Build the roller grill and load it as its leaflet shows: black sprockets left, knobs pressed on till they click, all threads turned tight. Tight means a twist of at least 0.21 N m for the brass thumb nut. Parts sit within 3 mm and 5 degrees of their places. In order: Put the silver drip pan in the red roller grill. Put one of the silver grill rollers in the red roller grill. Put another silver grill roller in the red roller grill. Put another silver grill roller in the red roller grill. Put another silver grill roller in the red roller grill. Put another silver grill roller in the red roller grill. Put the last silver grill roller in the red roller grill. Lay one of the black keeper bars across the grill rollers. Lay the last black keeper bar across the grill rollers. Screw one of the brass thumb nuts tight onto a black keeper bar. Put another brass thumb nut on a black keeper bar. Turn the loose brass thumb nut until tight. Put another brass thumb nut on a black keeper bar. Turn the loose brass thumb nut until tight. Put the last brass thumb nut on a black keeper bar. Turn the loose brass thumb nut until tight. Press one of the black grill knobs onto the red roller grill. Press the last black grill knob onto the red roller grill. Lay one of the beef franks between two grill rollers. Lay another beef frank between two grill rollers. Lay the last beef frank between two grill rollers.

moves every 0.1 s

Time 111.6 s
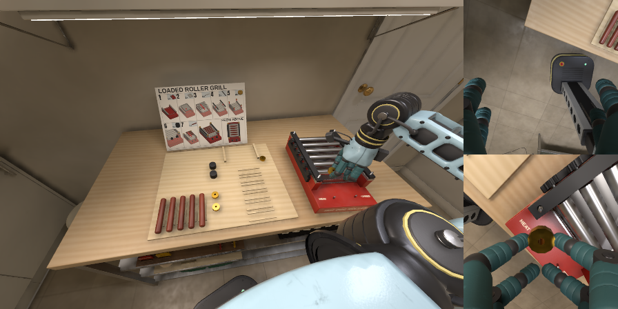C546 R586597325499600500554500584022t518482631i519519631m481509628r481491628e618555257 L390541256500600500588500547111t519566631i519434631m481434631r481566631e397509184 E472546

hold
Ri500489496m500501500r500499500
R496501501i500489497r500498500
R488504506
R484509508
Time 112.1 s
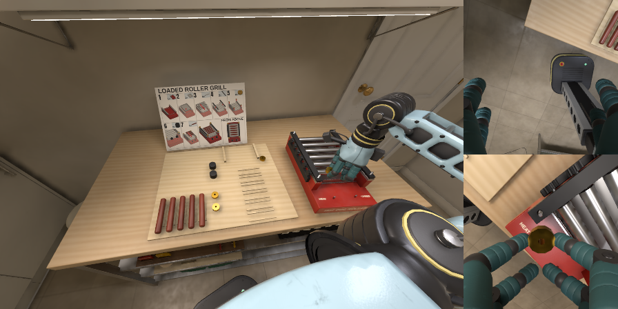C546 R584598327500600500554500584022t518482631i519520631m481510628r481490628e618555259 L390541256500600500588500547111t519566631i519434631m481434631r481566631e397509184 E472546

R486515508i500488496r500501500
R491517505i500487496m500499500
R496515502501500500500
R499510499
R500505498i500488496
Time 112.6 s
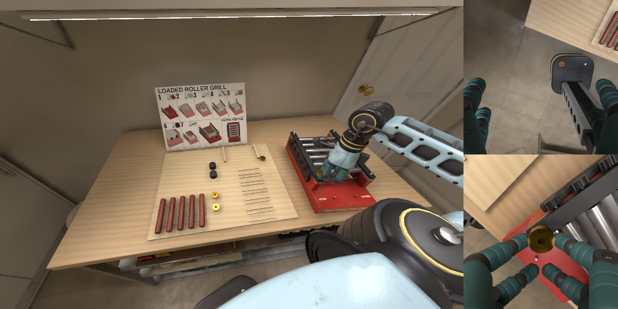C546 R581604328500600500554500584022t518482631i519520631m481509628r481491628e618554262 L390541256500600500588500547111t519566631i519434631m481434631r481566631e397509184 E472546

hold
Ri500489496m500501500r500499500
Rt500506498m500502500
Rr500498500
hold
Rt500508498i500488496m500499500r500501500
Rt500509497i500486495m500496499r500504499
R499499499t500510497i500484495m500495499r500505499
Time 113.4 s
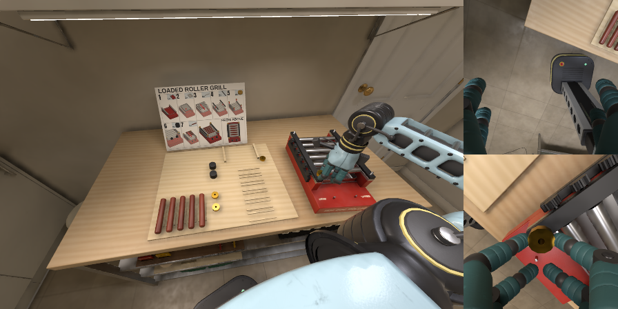C546 R581604328500600500554500584022t518482631i519519631m481509628r481490628e618554262 L390541256500600500588500547111t519566631i519434631m481434631r481566631e397509184 E472546

Ri500485495m500497499r500503499
Rt500508497i500486495m500499500r500501500
Rt500507498i500488496m500502501r500498501
Rt500506498i500489496m500503501r500497501
R500500499i500490497m500504501r500496501
R500503499t500505498i500491497m500504501r500496501
R500505499t500506498m500502500r500498500
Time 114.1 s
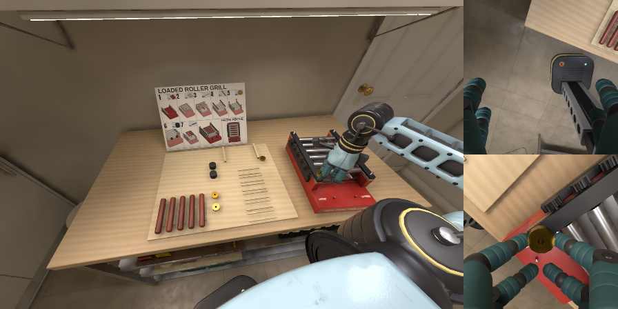C546 R581605328500600500554500584022t518482631i519519631m481510628r481489628e618554262 L390541256500600500588500547111t519566631i519434631m481434631r481566631e397509184 E472546

R500505499t500507498i500489496m500499500r500501500
Rt500509497i500486495m500496498r500505498
R500500499t500510497i500484494m500494498r500506498
hold
Rm500498499r500502499
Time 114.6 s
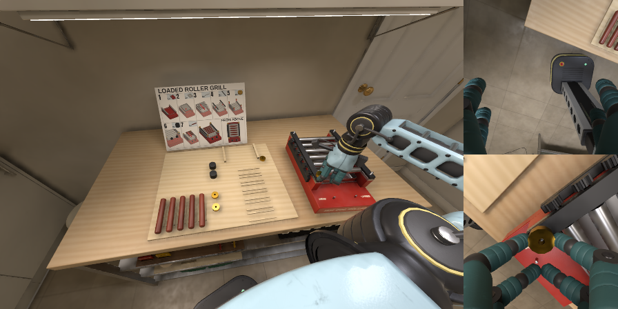C546 R581606328500600500554500584023t518481631i519520631m481508627r481492627e618554261 L390541256500600500588500547111t519566631i519434631m481434631r481566631e397509184 E472546

Rt500507498i500489496
Rt500502499i500496499m500501500r500499500
Rt500499500i500501500m500501500
Rt500497500i500503500m500503501r500496501
Rt500497500i500503500m500503500
Rm500503500r500497500
Rt500499500i500501500m500505501r500495501
Ri500499500m500508502r500493502
R501500501m500509503r500492503
R506499508m500508503r500493503e500504505
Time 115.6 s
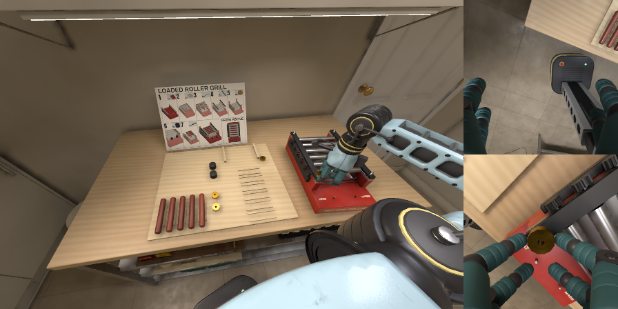C546 R581606329500600500554500584028t518478631i519522631m481517629r481483630e618554262 L390541256500600500588500547111t519566631i519434631m481434631r481566631e397509184 E472546

R510499516r500495502
R503499518
R492500514r500498500
R481500496t500511498
R478501479t500513498
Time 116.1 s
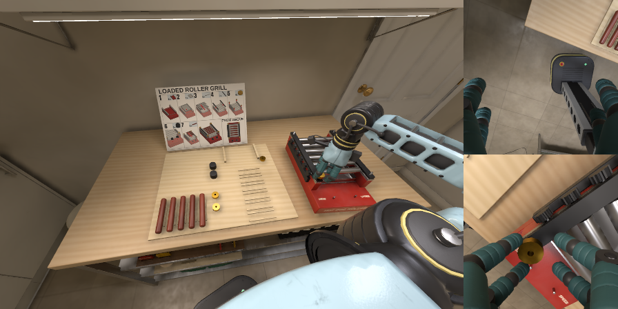C546 R578606332500600500554500584030t518476631i519522631m481521631r481479631e618554267 L390542256500600500588500547111t519566631i519434631m481434631r481566631e397509184 E472546

R488500470t500510498
R503499472t500502500m500501500e499503474
R515499479t500498500e499503473
R523500485499500500500t500496501i500490498e499504475
R527500502i500483497e499501495
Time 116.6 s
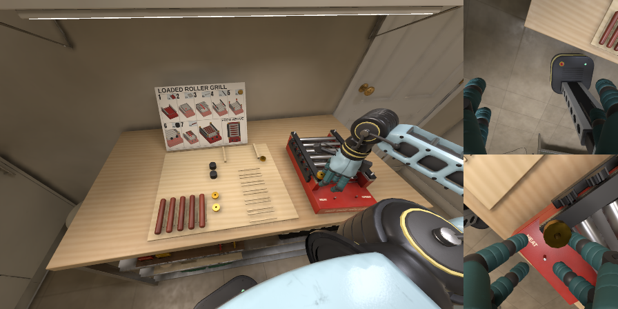C546 R581606323500600501554499584037t518479631i519532632m481522631r481479631e618555256 L390541256500600500588500547111t519566631i519434631m481434631r481566631e397509183 E472546

R526499521i500481497e501500513
R512499530i500489498
R496500527i500499500
R484500519i500503501
R477500513t501505499i500504501
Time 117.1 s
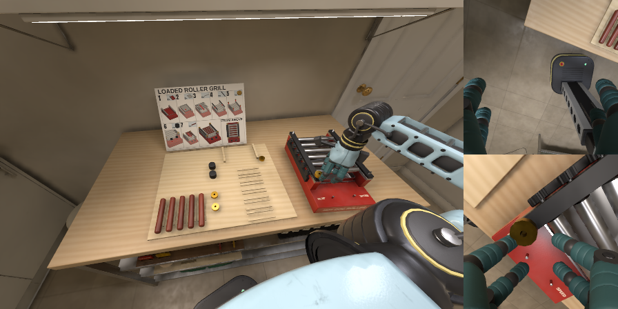C545 R583606333500600499553501585036t516468633i519520631m481522631r481479631e617555265 L390542257500600500588500547111t519566631i519434631m481434631r481566631e396509185 E472546

R471501497t502511498
R472501481t502515497
R487501472t502511498e500504478
R504499473t501502500
R517499478t500497501
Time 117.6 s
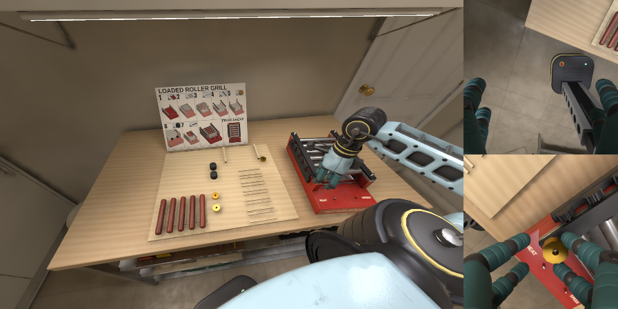C546 R577606325500600501553499585035t519481630i519533633m481522631r481479631e619555261 L390542256500600500588500547111t519566631i519434631m481434631r481566631e397509183 E472546

R523500484
R527500502i500484497
R525500521i500482497
R512500530i500489498
R496500527i500499500r500499500e501501527
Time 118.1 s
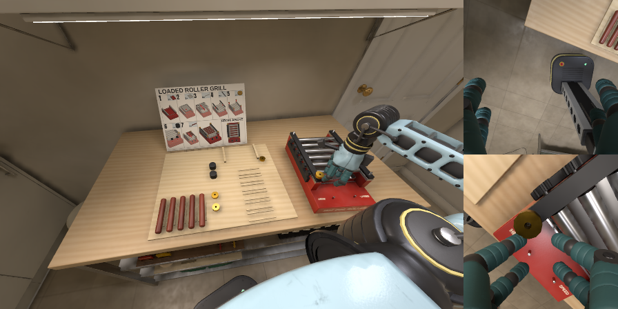C546 R586606330500600499553501585027t518476631i519518630m481522631r481479631e618555260 L390542256500600500588500547111t519566631i519434631m481434631r481566631e397509184 E472546

R484500519i500503501
R477500513
R472500497t502512498
R473501480t502515497
R487501471t501511498
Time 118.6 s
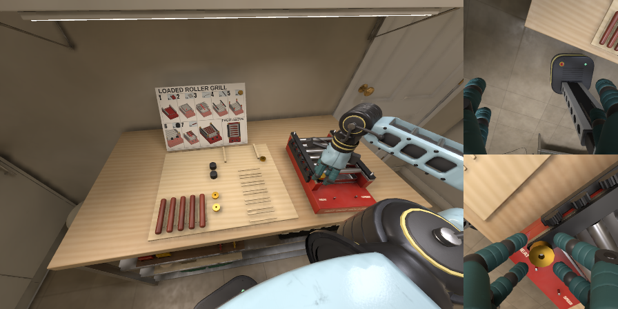C546 R576606329500600500553500585026t519480630i519522631m481522631r481478631e618554265 L390542256500600500588500547111t519566631i519434631m481434631r481566631e397509183 E472546

R504500472t500501500e500503472
R517499478t499497501e499505471
R524499484i500491498
R527500502i500483497
R525500522t500499500i500482497
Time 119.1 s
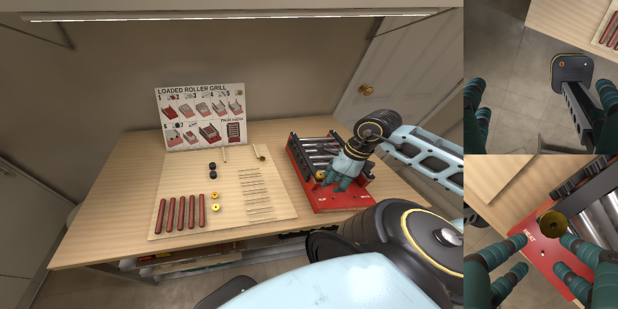C546 R583606325500600501554500584030t518478631i519524631m481522631r481478631e617555256 L390542256500600500588500547111t519566631i519434631m481434631r481566631e397509184 E472546

R512500530i500490498
R496500527i500499500
R484500519i500503501
R476499513e499502523
R471500498t502511498
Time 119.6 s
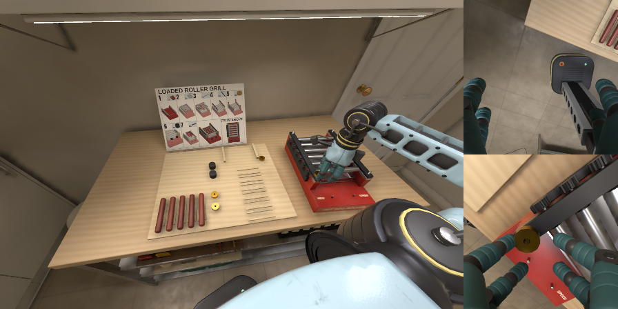C545 R581606334500600500553500585036t518469632i519521631m481522631r481478631e618554268 L390542257500600500588500547111t519566631i519434631m481434631r481566631e396509185 E472546

R472501481t502514498
R487501472t501511498
R504499472t500502500
R517499478t500498500
R524500484t500496501i500492498e498504476
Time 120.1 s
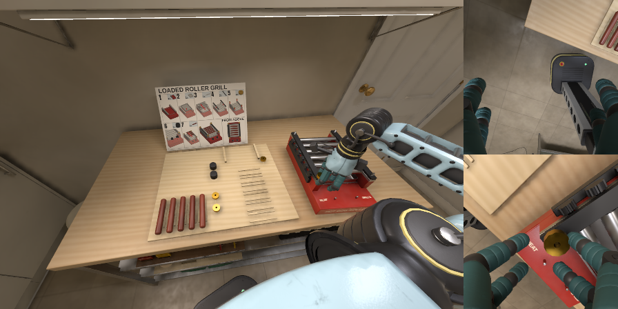C546 R579606324500600501553499585040t519480631i519535633m481522631r481478631e618554258 L390542256500600500588500547111t519566631i519434631m481434631r481566631e397509183 E472546

R527500502i500484497
R525499522i500482497
R512499530i500490498
R496500527i500499500
R484500518i500503501
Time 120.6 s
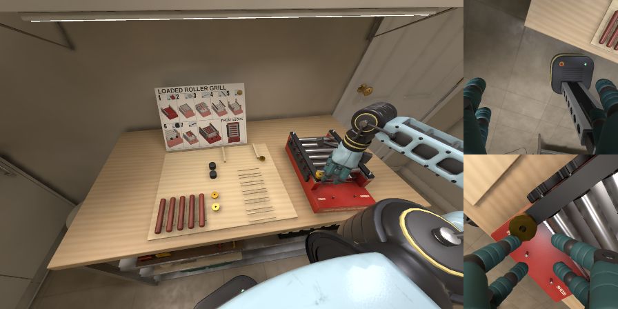C546 R585606332500600499553501585033t517470632i519519630m481522631r481478631e618554263 L390542256500600500588500547111t519566631i519434631m481434631r481566631e397509184 E472546

R477500512t501506499
R472501497t502512498e500501507
R473501481t502515497e500504492
R487501472t501511497
R504499472t500502500
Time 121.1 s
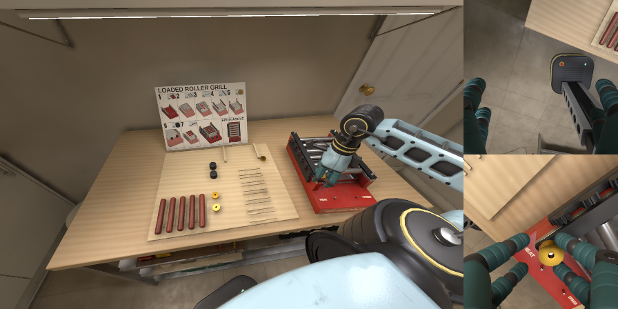C546 R576605327500600501553499585028t519482630i519526632m481522631r481478631e619554263 L390541256500600500588500547111t519566631i519434631m481434631r481566631e397509183 E472546

R516499478t499497501
R523500484i500491498
R526500502i500484497
R525500522i500482497e501502513
R512499530i500490498
